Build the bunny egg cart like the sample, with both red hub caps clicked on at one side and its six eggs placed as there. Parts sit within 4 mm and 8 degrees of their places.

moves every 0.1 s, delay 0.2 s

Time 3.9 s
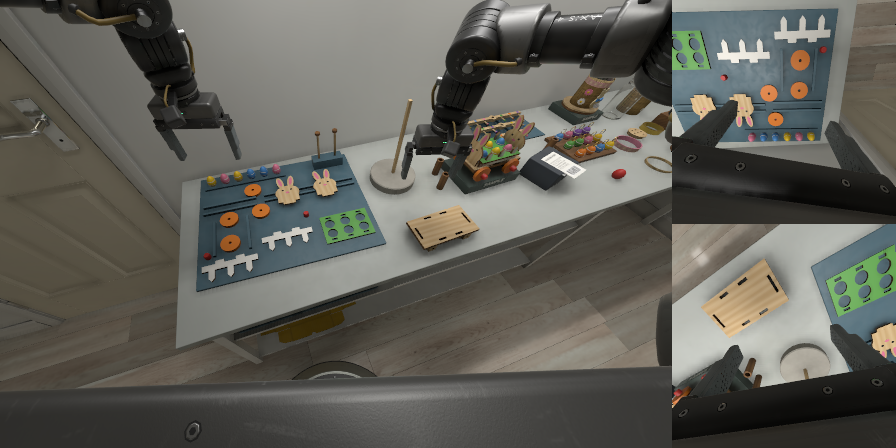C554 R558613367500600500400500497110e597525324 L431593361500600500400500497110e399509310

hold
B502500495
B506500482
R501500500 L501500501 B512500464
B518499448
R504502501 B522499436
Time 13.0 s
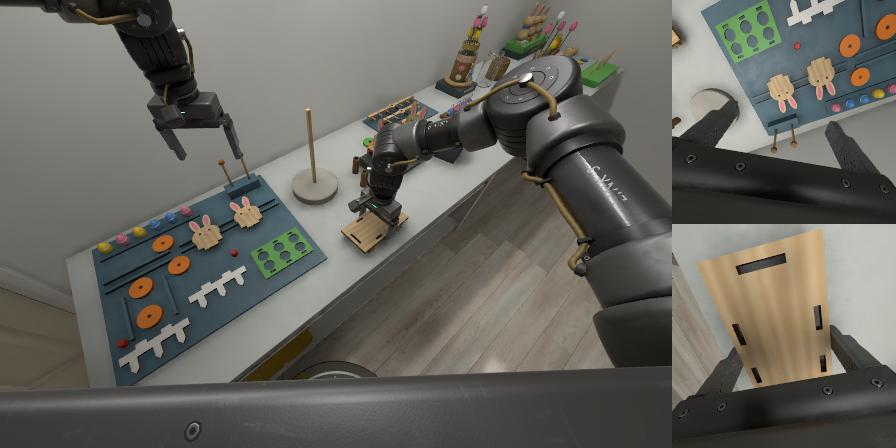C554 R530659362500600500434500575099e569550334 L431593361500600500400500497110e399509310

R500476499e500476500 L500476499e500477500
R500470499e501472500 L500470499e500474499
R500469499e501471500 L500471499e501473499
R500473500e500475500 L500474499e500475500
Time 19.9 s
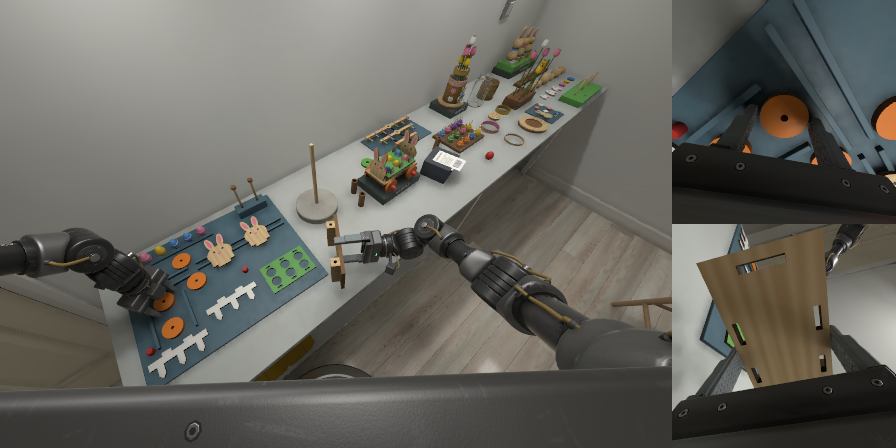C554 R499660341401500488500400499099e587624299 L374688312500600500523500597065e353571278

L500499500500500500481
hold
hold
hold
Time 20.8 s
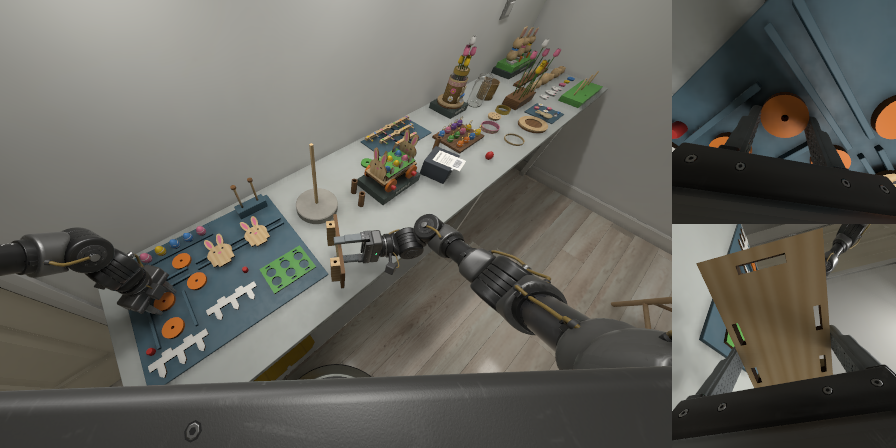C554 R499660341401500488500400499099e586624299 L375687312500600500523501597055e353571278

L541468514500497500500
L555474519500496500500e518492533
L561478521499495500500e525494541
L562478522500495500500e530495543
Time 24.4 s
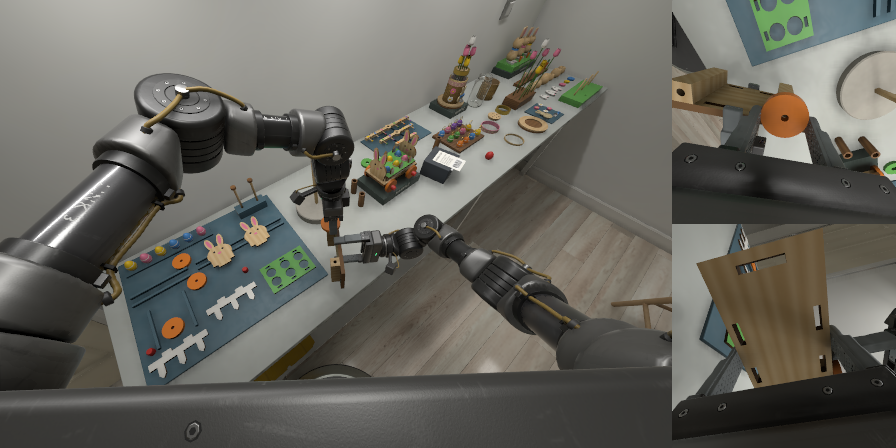C554 R499661341401500488500400499099e587624299 L497647356501600501489499599055e448553329

L500500500500500500508
hold
hold
hold
hold
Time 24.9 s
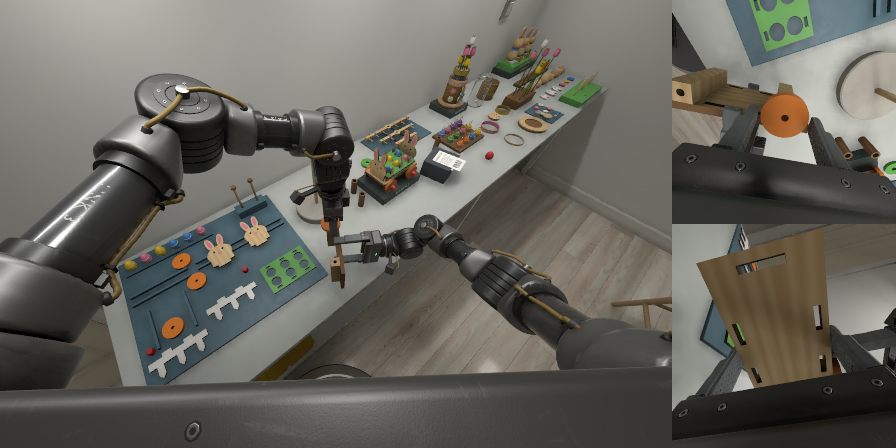C554 R499661341401500488500400499099e587624299 L497647356501600501489499599063e448553328

L499490500
L497474502500499500500
L485468511501493498500
L467478524503483496500
L450492535505475494500
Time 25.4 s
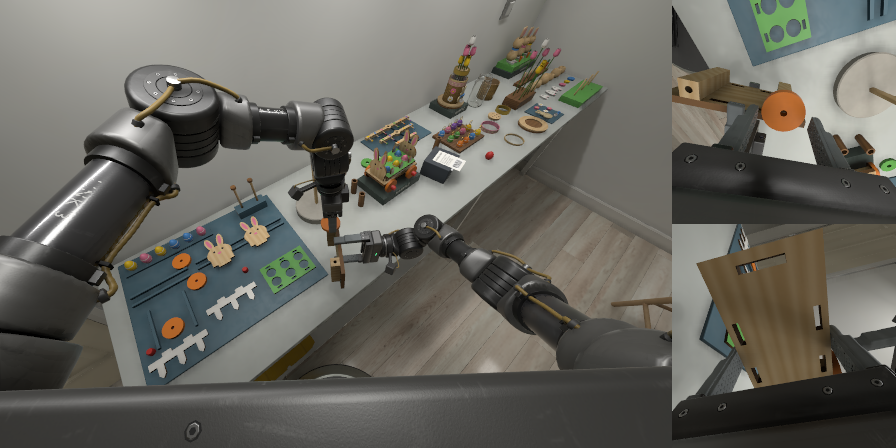C554 R499661341401500488500400499099e586624299 L496640357502600501486499599063e445548329

L443501540506473493500
L442504542506472493500e447507498
L443505541506472493500e454507495
L444504541507472493500
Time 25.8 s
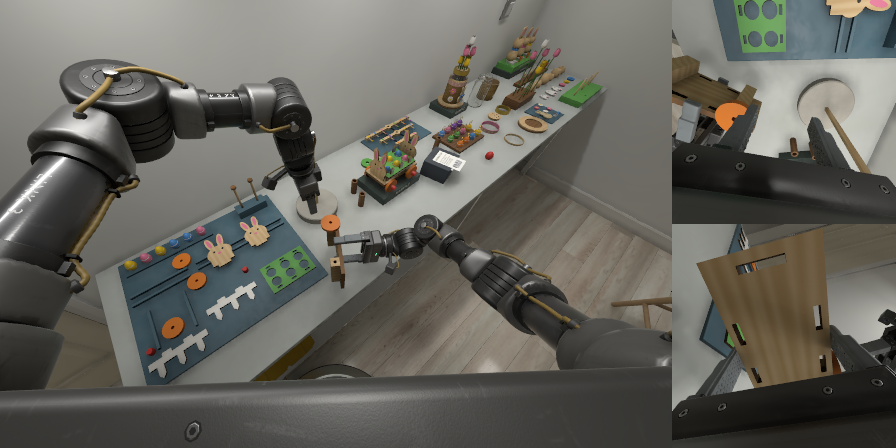C554 R499661341401500488500400499099e587623299 L476639371508599510453495588063e426550329

L443505541507472493500
L442505542507472493500
L441506541506472493500
L443505541506472493500
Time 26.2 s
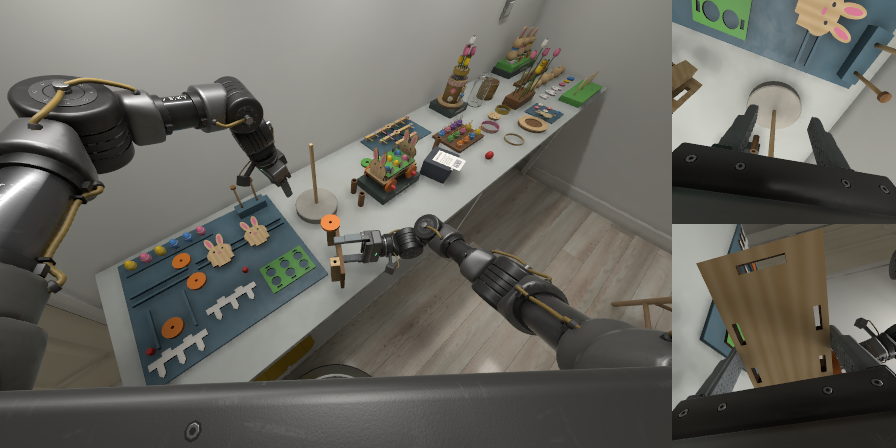C554 R499660341401500488500400499099e587624299 L454640387511597522423494564063e411554326

L444504540506472493500
L451506536506476494500
L463512526505482496500
L478512515503490498500
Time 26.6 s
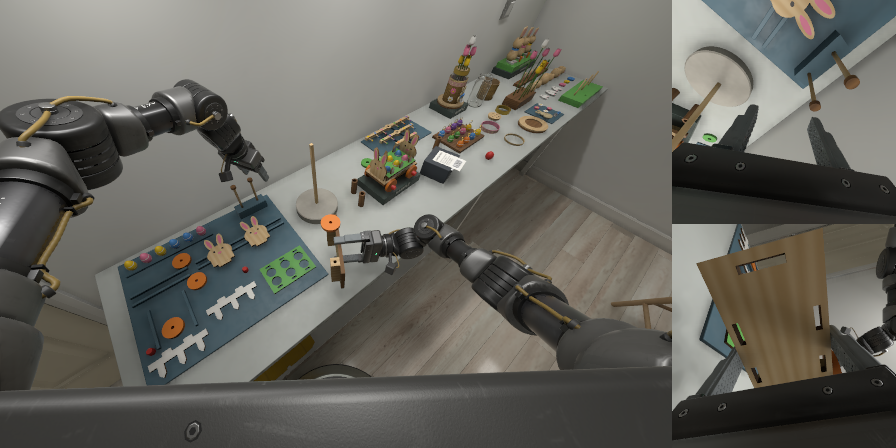C554 R499660341401500488500400499099e587624299 L432643403510594533405499532063e405560324

L491508506
L499501502501499500500
hold
hold
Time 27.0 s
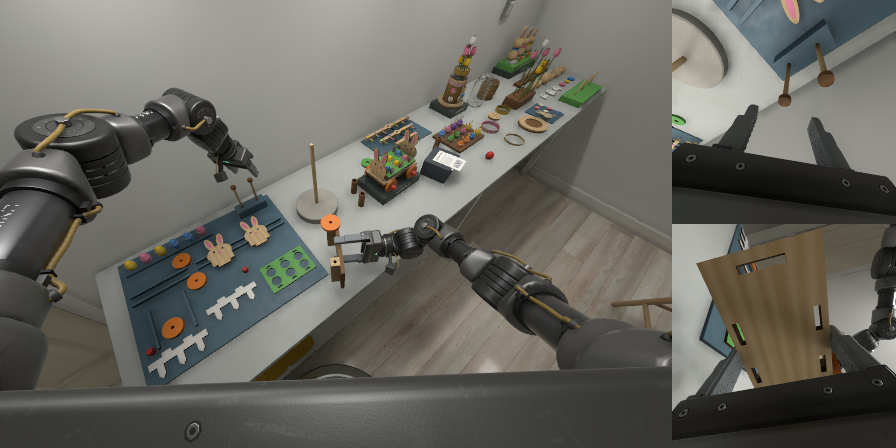C554 R499660341401500488500400499099e587624298 L426646407509593536403500523063e406563324

hold
hold
L501510501500500500469
L501520501
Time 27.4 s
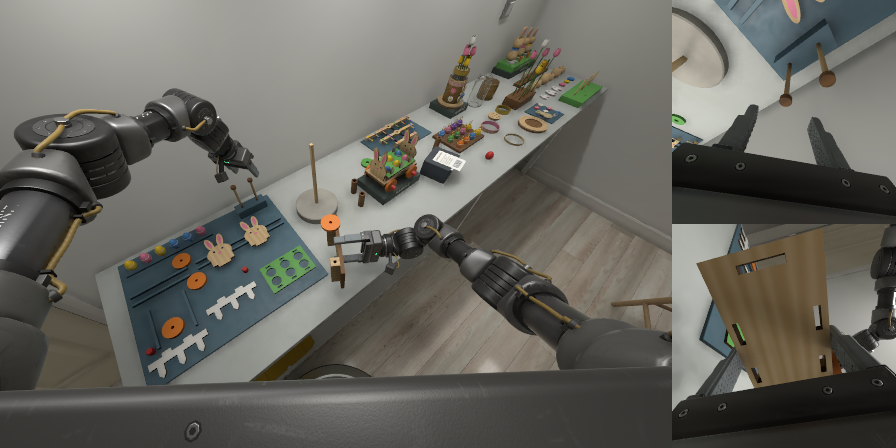C554 R499660341401500488500400499099e587624299 L426646407509593536403500523063e406563324

L501525501
L500520501
L500512500
hold
